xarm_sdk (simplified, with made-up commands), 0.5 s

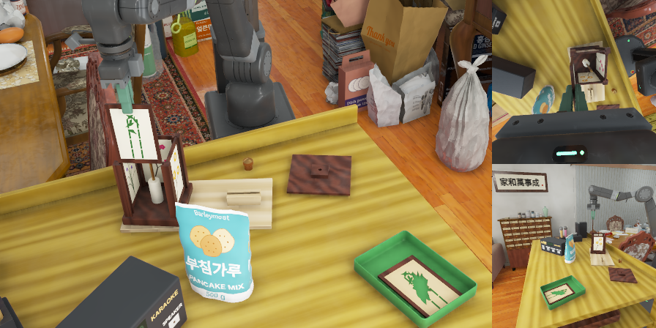R 544 -304 1203, 0 0 -100, -96 29 -1, 4. Camera 1730 -189 1906, -80 8 -60, 15 99 -8
arm.set_servo_cartesian([544.3, -304.4, 1202.6, -179.7, -0.2, -106.6])
arm.set_gripper_position(33)

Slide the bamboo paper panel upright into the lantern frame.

arm.set_servo_cartesian([543.9, -305.2, 1194.7, -179.7, -0.2, -106.6])
arm.set_gripper_position(43)
